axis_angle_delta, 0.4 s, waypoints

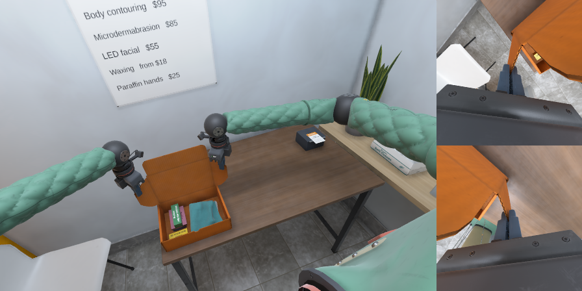R 692 65 231, 0 0 -100, 73 -68 0, 3. L 720 417 231, 0 0 -100, -84 -55 -1, 3. Base. Camera 100 245 856, 74 -22 -64, -37 -92 -12

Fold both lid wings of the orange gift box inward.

right position: -0.6 0.6 0.0; rotation: -0.01 -0.02 -1.00 6.8; gripper: 0.4
left position: -0.5 -0.4 -0.1; rotation: -0.01 0.01 1.00 7.0; gripper: 0.4
base: 0.0 0.0 0.0
